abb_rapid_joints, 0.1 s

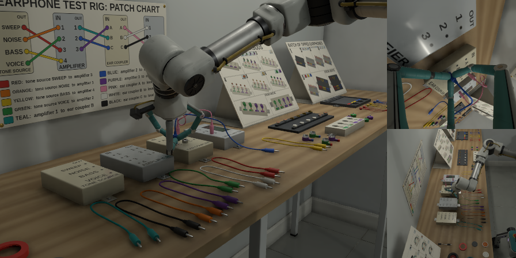R joints 106 26 -118 99 65 -89 133, 711 -204 32, 34 -50 -80, 45 -66 60, 6, tips 0 -9 162, 10 3 165, -9 3 165. Torso joints 259. Base. Camera 68 509 318, 62 -75 -25, -77 -64 0
MoveAbsJ [105.6,25.6,-118.4,99.0,65.3,-88.9,132.9], vmax, fine, tool0;
g_MoveTo 6.0;
Set_thumb [0.0,-8.7,161.5];
Set_index [9.7,2.9,164.7];
Set_middle [-8.8,3.2,164.7];
Set_torso [259.4];
Set_base [0.0,0.0,0.0];

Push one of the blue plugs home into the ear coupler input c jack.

MoveAbsJ [105.6,25.5,-118.4,98.9,65.4,-89.0,132.8], vmax, fine, tool0;
g_MoveTo 0.0;
Set_thumb [0.0,-8.5,161.6];
Set_index [-1.6,-1.2,159.7];
Set_middle [2.4,-1.2,159.6];
